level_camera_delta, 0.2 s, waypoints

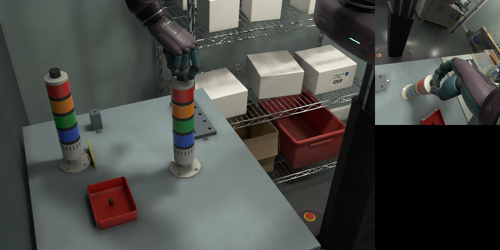R -22 531 905, 0 100 1, 90 1 -44, 18, tips 14 29 124, 23 63 125, 6 62 125, -10 41 58, -22 41 52. Base. Camera 833, -1 60 80, 100 2 0

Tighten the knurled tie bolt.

R501500501499570500485t503520494i499491497m500491496r499501499l500500499 B500500500
